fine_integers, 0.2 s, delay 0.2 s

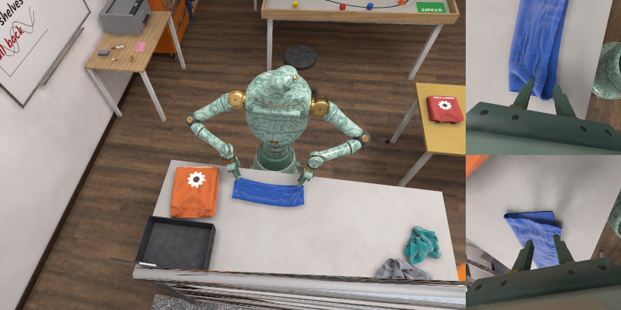R 398 -199 68, 38 37 -85, -91 0 -41, 40. L 384 188 68, 38 -35 -86, -92 -1 -40, 40. Base. Camera 1257 91 1766, -50 -18 -85, -19 98 -9
39820,-19858,6797,-19027,17425,-449,3972,38396,18756,6827,-20472,21844,-8318,4028,0,0,0

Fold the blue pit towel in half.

40125,-19872,11551,-19518,18520,1206,4972,38805,18685,11509,-21913,22614,-6907,5029,1,-14,0
